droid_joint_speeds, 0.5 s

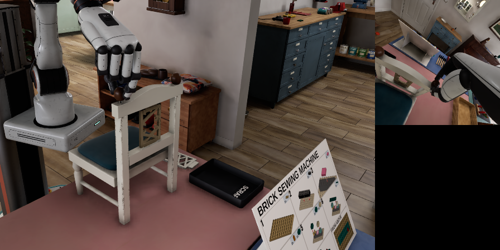R joints 42 9 77 -6 69 -43, 562 -371 1153, 0 -2 -100, 93 -38 1, 12, tips 22 43 176, 22 89 178, 9 64 89, -14 60 80, -31 59 73. Torso joints 410. Base. Camera 955 -1099 1460, -26 86 -44, 95 31 5

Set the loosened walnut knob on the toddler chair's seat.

[0.14, 0.26, -0.37, 0.25, 0.59, -1.13, 1.00, 0.000, 0.000, 0.000, 0.000, 0.000, 0.000, 0.000, 0.000, 0.000, 0.000, 0.000, 0.000, 0.000, 0.000, 0.000, 0.000, 0.000, 0.000, 0.000]
